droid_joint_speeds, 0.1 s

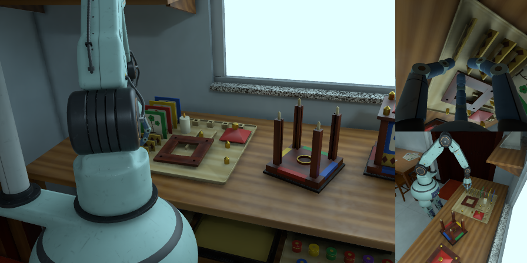R joints -28 38 113 -5 25 37, 405 220 80, 2 1 -100, 100 -7 2, 27, tips 0 -21 146, 18 11 147, -19 11 146. Torso joints 322. Base. Camera -539 -408 660, 82 35 -45, 36 -93 -6

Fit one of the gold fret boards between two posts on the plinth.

[-0.17, 0.08, -0.07, -0.07, 0.03, 0.07, 0.81, 0.000, 0.000, 0.000, 0.000, 0.000, 0.000, 0.000, 0.000, 0.000, 0.000, 0.000, 0.000, 0.00]
